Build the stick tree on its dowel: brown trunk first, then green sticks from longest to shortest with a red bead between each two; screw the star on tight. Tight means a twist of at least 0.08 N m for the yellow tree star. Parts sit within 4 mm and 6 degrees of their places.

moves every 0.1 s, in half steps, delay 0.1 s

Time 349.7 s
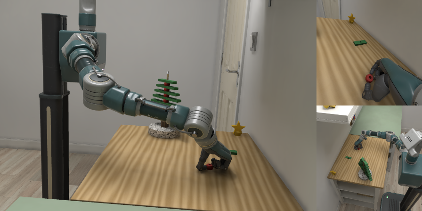C512 R548605494488596524590500544015t517525607i517567608m507544574r490540566l479539559e456543493

Rt500502500i500495500
Rt500503500i500495500
Rt501504500i501495500
Rt501504500i501495500
Rt500501499i500498499
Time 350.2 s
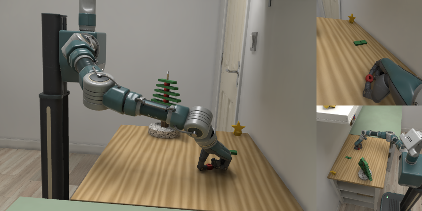C512 R548605495488596524590500544009t517528607i518561608m507544574r490540566l479539559e456543493

Rt500503498i501497497m500500497r500500497l500500498
Rl501500497
R498498502t500504499i501495499m500500497r500500497
R497482504t500501499i500496499m500500497r500500497l501501498
R497464506m500500497l500501498
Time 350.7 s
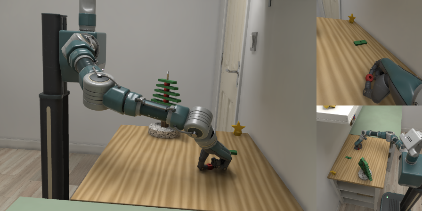C512 R548605495488596524590500544008t518530607i518561608m507544570r490540563l479539556e456543493

R491442519t500501499r500501498
R486428538500496500500
R479424562500494500500
R474428579502494500500e467464479
R469432588502494500500e468466481
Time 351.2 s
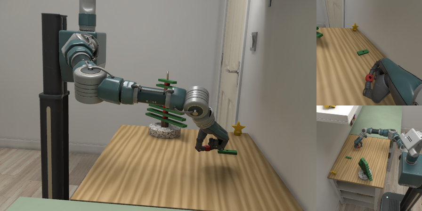C512 R545590503487596524589500546008t518529607i518561608m507544568r490541561l479540555e451538489

R469432588502492500500t500502499i501495498
R469432588500492500500m500500499r500501499l500500499
R471434589500492500500t500503499i501494498r500501498
R469434588500492500500t500503498m500501498l500501498
R471434589502492500500m500501498r500501498
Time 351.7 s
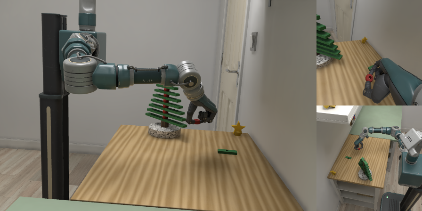C512 R538573525486596523586500552008t518530607i518561609m507544567r490542559l478540554e444530485

R469432588502492500500i501494497
R471432589500492500500m500500499
R469432590500492500500
R471434589500492500500
R471434589502492500500e531492509
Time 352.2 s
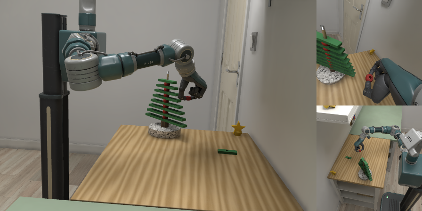C512 R531556547485596522582500557008t518530607i518561609m507545565r490542558l478541553e446528485

R471434589500492500500e539488512
R469432590500492502500
R469432588500492500500
R472436585502492500500
R474440579500494500500
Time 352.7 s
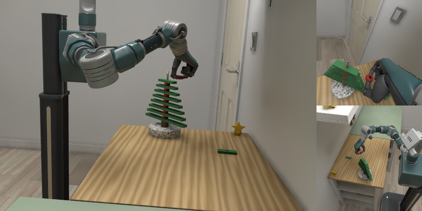C512 R523539569483596521578500563008t518530607i518561609m507545565r490542558l478541553e457526489

R479454562500496500500t499502498
R486468542500496500500t499500499i501495498
R491484523m500500502r500499501l501499501
R494492511r500499502
R497498506l501499502
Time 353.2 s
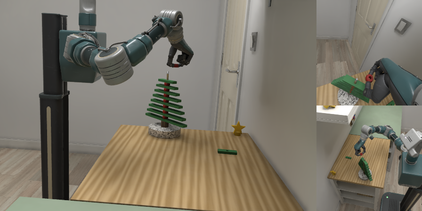C512 R520531580482596521575500566009t517529607i518561609m507544566r490542558l479541553e467523494

hold
hold
R484506512
R469514522t500502499m500499501
R462516527
R466516523
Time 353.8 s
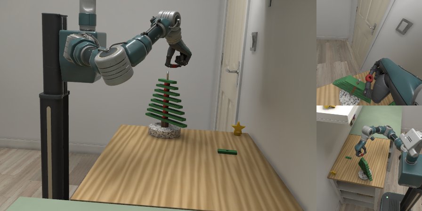C512 R517532582482596521575500566008t517529607i518561609m507544567r490541560l479540554e467523494

R480514515
R491514507
R497514504
R498512502
R498508502
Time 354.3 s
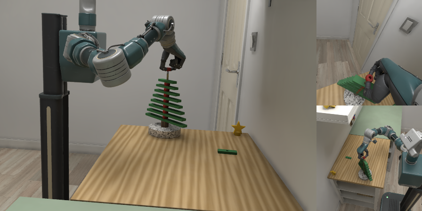C512 R513536585482596521575500566008t517529607i518561609m507544568r490541560l479540554e466525494

R498502502
hold
hold
R497504504
R497510504
R498514502
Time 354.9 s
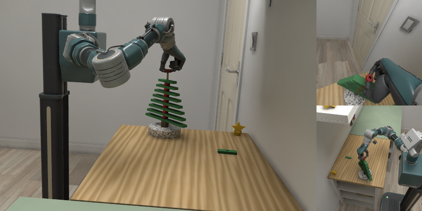C512 R512537585482596521575500566008t517529607i518561609m507544568r490541560l479540554e465525493

R498514502
hold
hold
hold
R498508502e491494495
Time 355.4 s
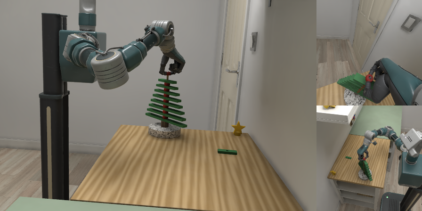C512 R512540585482596521575500566008t517529607i518561609m507544568r490541560l479540555e465526493

R498518502e489500494
R498522502
R497520504t500501499i500497498
R497514504t500501500i500499500
R498508502t500499500i500501500
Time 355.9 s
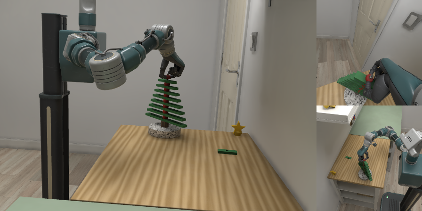C512 R512543585482596521575500566008t517529607i518561609m507544568r490541560l479540555e463527492

Rt500498500i500501500
Rt500497500i500502499
R499500504t500497500
Rt499495500i499507499m500500501r500500501l500500501
Rt499493500i499510500m500500504r500500502l500500502
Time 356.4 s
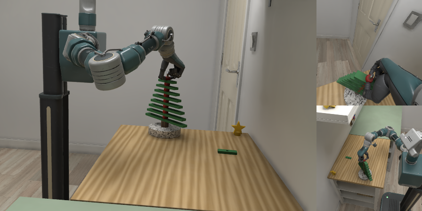C512 R512545585482596521575500566012t517526607i518564608m507544568r490541560l479540555e463527492

Rt500496500i499508500m500500505r500500503l500500503
Rr500500503l500500502
R503494496t500501499m499500503l500500502
R512484484r500500502
R530470472500504500500
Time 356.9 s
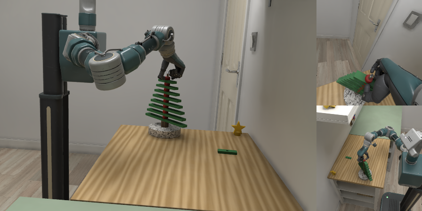C512 R513544584482596521575500566022t517521607i517573608m506543573r490541564l478540558e463527492

R550460465500514500500l500499501
R561456468500524500500r500499501
R562460479500534500500
R556468490498540500500l501500501
R549478495498542498500
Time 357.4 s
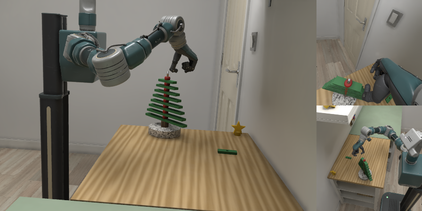C512 R527535577485596524586500551021t516521606i517573608m506543574r490540566l478539559e465524493

R545488494498540498500
R540502490500540498500
R535514485500540500500
R531522480500540500500
R527526480498540498500
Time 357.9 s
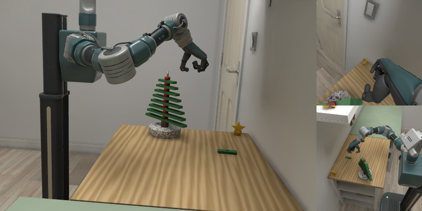C512 R538535574495596527598500518021t516521606i517573608m506543574r490540566l479539560e469523496

R527532480498540498500e496502497
R525534479498540498500
R524536477500540500500
R522540475500540500500
R522542475500542500500
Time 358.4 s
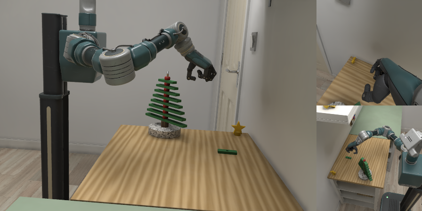C512 R545543568504596528599500483021t516521606i517573608m506543574r490540566l479539560e470524496

R522544475498542500500
R522546475498540498500
R520548473498540498500
R518548472500540500500
R518548472500540500500
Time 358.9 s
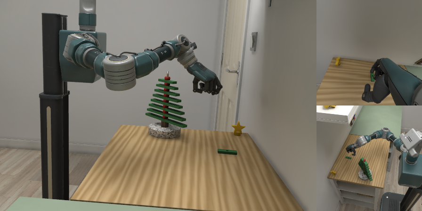C512 R552555560514596524586500450021t516521606i517573608m506543574r490540566l479539560e471528498

R520550473498540500500
R520550475498540500500e518514517
R520548475498540500500e518514517
R520546473498540498500
R518548474500540500500
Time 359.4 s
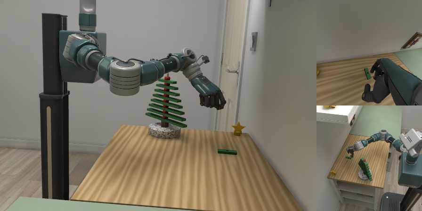C512 R557568553521596518564500423021t516521606i517573608m506543574r490540566l479539560e475533501

R520548473500540500500
R520550473500540500500
R520550473498542498500
R520550475498542500500
R520548475498540500500
